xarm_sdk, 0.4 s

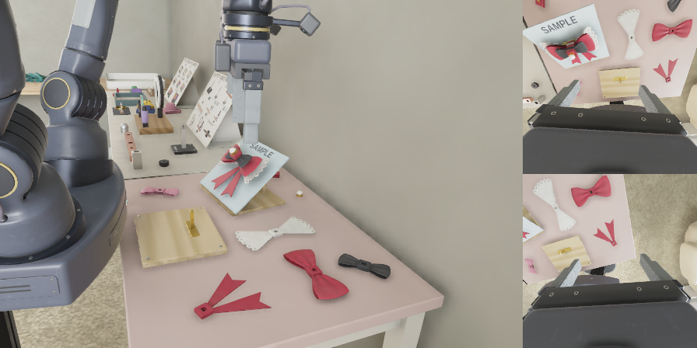R 398 -198 333, 0 0 -100, 0 -100 0, 110. L 426 126 328, 0 0 -100, 0 -100 0, 110. Base. Camera 310 -743 467, 20 91 -36, 98 -19 5
right.set_servo_cartesian([398.0, -197.9, 333.4, -180.0, 0.0, 0.0])
right.set_gripper_position(850)
left.set_servo_cartesian([426.2, 126.0, 328.1, -180.0, 0.0, 0.0])
left.set_gripper_position(850)
base.move(0.0, 0.0, 0.0)

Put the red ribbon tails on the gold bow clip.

right.set_servo_cartesian([387.4, -200.2, 285.5, -180.0, 0.2, -10.1])
right.set_gripper_position(541)
left.set_servo_cartesian([427.4, 126.4, 327.5, -180.0, 0.1, 0.0])
base.move(0.1, 0.0, 0.0)
